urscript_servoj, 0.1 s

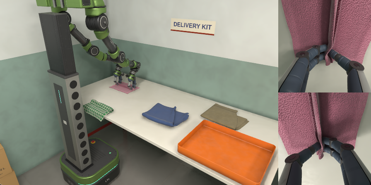R joints -12 30 38 8 -105 12, 535 -111 820, 4 0 -100, 100 0 4, 1, tips 0 -16 144, 12 1 146, -12 2 146. L joints -14 31 36 9 -104 14, 536 88 821, 5 0 -100, -100 0 -5, 2, tips 0 17 145, 12 -2 147, -12 -2 147. Torso joints 773. Base. Camera -897 -1450 1704, 68 59 -43, 65 -76 -2
servoj([-0.2126, 0.5284, 0.6628, 0.1319, -1.8328, 0.2063]) # right
rq_move(253) # right
set_thumb([0.000, -0.016, 0.144]) # right
set_index([0.012, 0.001, 0.146]) # right
set_middle([-0.012, 0.002, 0.146]) # right
servoj([-0.2520, 0.5490, 0.6292, 0.1585, -1.8081, 0.2382]) # left
rq_move(251) # left
set_thumb([0.000, 0.017, 0.145]) # left
set_index([0.012, -0.002, 0.147]) # left
set_middle([-0.012, -0.002, 0.147]) # left
set_torso([0.773])
set_base([0.000, 0.000, 0.0000])

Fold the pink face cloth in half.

servoj([-0.2219, 0.3966, 0.9512, 0.1188, -1.9083, 0.2230]) # right
rq_move(255) # right
set_thumb([0.000, 0.008, 0.132]) # right
set_index([0.012, -0.018, 0.135]) # right
set_middle([-0.012, -0.018, 0.135]) # right
servoj([-0.2616, 0.4164, 0.9211, 0.1477, -1.8938, 0.2690]) # left
rq_move(255) # left
set_thumb([0.000, -0.010, 0.131]) # left
set_index([0.012, 0.020, 0.134]) # left
set_middle([-0.012, 0.019, 0.135]) # left
set_base([0.000, 0.000, -0.0002])
